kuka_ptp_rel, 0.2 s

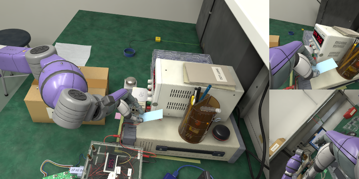R joints 94 26 7 130 -101 79 -91, 483 -86 1054, -3 100 -7, 99 4 12, 96, tips 15 -12 123, 21 106 124, 4 106 125, -13 107 122. L joints 148 37 -94 50 36 -109 149, 697 501 921, 52 54 -67, 72 -70 -1, 6, tips 15 -31 124, 16 -59 125, 6 -45 63, -10 -43 56. Torso joints 149. Camera 966 211 1385, -53 51 -68, 63 77 8

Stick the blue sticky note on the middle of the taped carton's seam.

L: PTP_REL {A1 0.62, A2 0.64, A3 0.36, A4 2.40, A5 0.01, A6 -1.91, A7 0.34}
L: GRIP(0.0)
L: SET_middle({middle_x 0.0, middle_y -1.0, middle_z -0.9})
